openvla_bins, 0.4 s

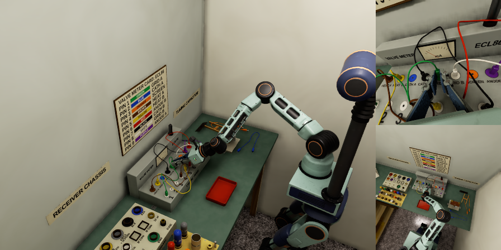R -68 202 1696, -78 36 52, 28 -54 80, 11. Base. Camera 1226, 0 -83 -56

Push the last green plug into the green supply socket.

128 133 131 128 128 128 0 128 128 128
